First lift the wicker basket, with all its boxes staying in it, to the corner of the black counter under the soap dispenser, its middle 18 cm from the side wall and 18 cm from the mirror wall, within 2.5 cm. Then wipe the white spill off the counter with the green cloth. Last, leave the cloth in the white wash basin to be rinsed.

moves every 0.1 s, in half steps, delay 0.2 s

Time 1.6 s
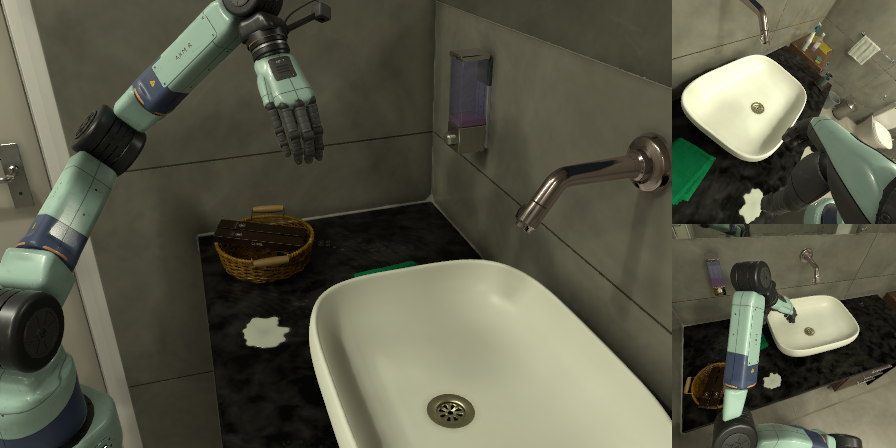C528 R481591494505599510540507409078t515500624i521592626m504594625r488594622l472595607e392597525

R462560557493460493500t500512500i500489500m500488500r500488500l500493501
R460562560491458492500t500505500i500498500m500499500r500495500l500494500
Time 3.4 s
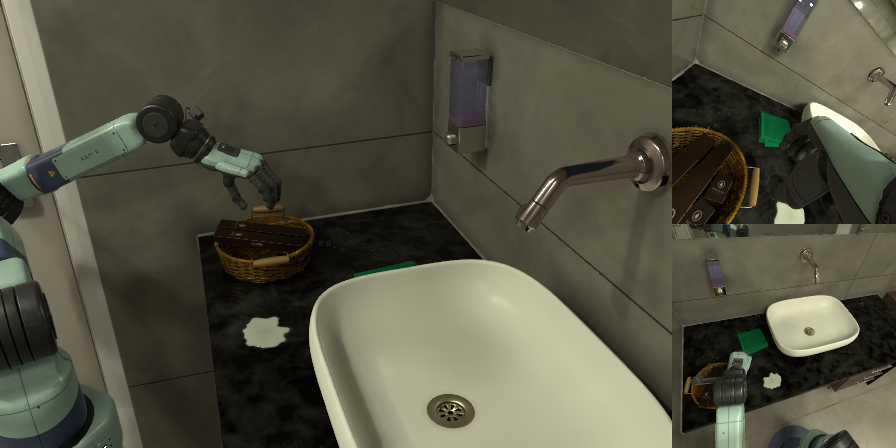C528 R453635534522597507597478499044t515517624i521576625m504576625r488577622l472579610e325625523

R468534513505458489500e448464458
R469532512504458490500e460478466
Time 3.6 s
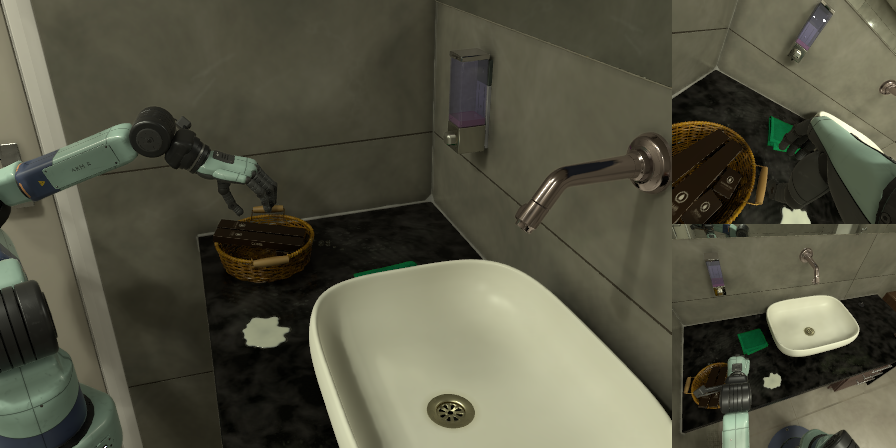C528 R451637535524597510597475508044t515517624i521576625m504576625r488577622l472579610e323625521

R470532510504458490500e472504480
R471530508505458489500e486534496
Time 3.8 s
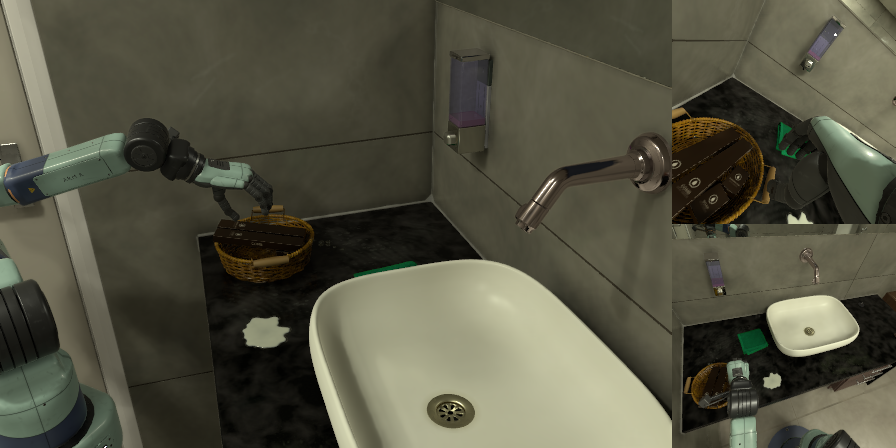C528 R448641537526595515593471523044t515517624i521576625m504576625r488577622l472579610e316621516

R472530506505458489500e492546502
R474528505505458489500e498536503
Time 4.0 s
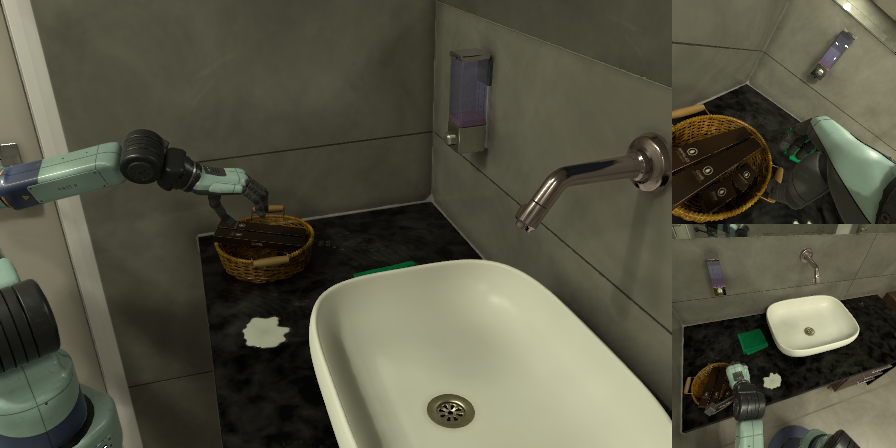C528 R446643537526595518590469531044t515517624i521576625m504576625r488577622l472579610e315621515

R474528505505458489500e499514502
R473526502505458489500e501484498
